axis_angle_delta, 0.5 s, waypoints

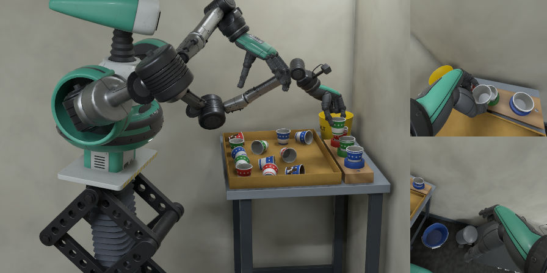R 431 -6 387, 0 0 -100, 100 0 0, 96, tips 15 -12 123, 21 106 124, 4 106 125, -13 107 122, -28 104 102. L 585 466 155, 29 -22 -93, -57 -82 2, 25, tips 15 -18 124, 16 -72 125, 6 -44 67, -10 -41 59, -22 -41 54. Base. Camera 719 -1469 748, -28 91 -32, 96 28 -4

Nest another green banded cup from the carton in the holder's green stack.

right position: 0.0 0.0 0.0
left position: 3.1 0.2 0.0; rotation: 0.02 -0.15 -0.99 4.2; gripper: 1.0; thumb: 0.0 -0.6 -0.1; index: 0.0 0.6 -0.1; middle: 0.0 -0.1 -0.1; ring: 0.0 0.1 0.1; little: 0.0 0.0 0.0
base: 0.0 0.0 0.0
